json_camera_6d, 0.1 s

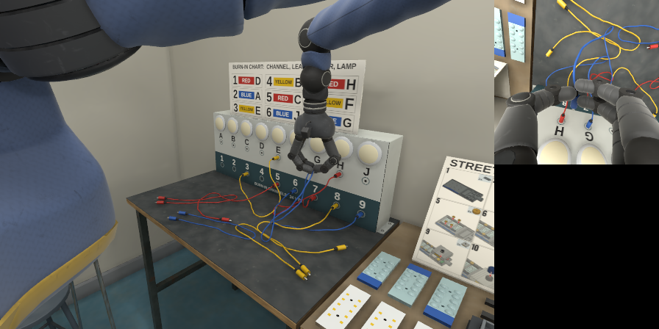R 193 18 841, 7 91 42, -84 -17 51, 0, tips 0 -12 159, 15 6 159, -15 12 161. Base. Camera 511, -1 -94 -33
{"arm": {"position": [0.193, 0.018, 0.841], "rotation": [-0.535, 0.388, -0.751, -0.842, -0.167, 0.513], "gripper": 0.000, "thumb": [0.000, -0.012, 0.159], "index": [0.015, 0.006, 0.159], "middle": [-0.015, 0.012, 0.161]}, "base": [0.000, 0.000, 0.000]}

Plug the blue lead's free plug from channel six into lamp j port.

{"arm": {"position": [0.242, 0.047, 0.818], "rotation": [-0.605, 0.378, -0.701, -0.792, -0.186, 0.582], "gripper": 0.000, "thumb": [0.000, -0.006, 0.155], "index": [0.015, 0.004, 0.158], "middle": [-0.015, 0.004, 0.158]}, "base": [0.000, 0.000, 0.000]}
